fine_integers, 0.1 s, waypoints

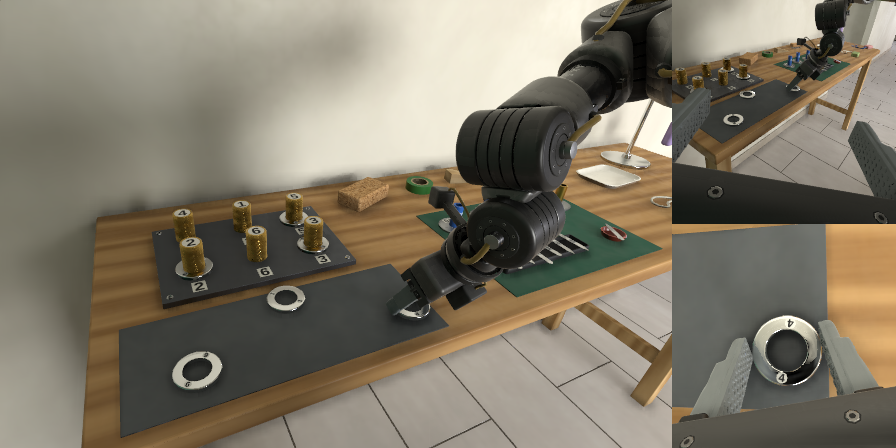R 394 -481 21, 43 -30 -85, -56 -83 0, 54. L 547 79 242, -17 -98 -7, -98 18 -12, 110. Camera 369 -23 394, 26 -82 -51, -94 -34 6
39426,-48100,2138,27484,-8472,7743,5381,54656,7908,24166,10622,-14193,11361,11000

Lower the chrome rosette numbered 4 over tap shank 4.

49787,-48230,7074,27532,-8444,7753,4472,54634,7937,24184,10619,-14193,11364,11000
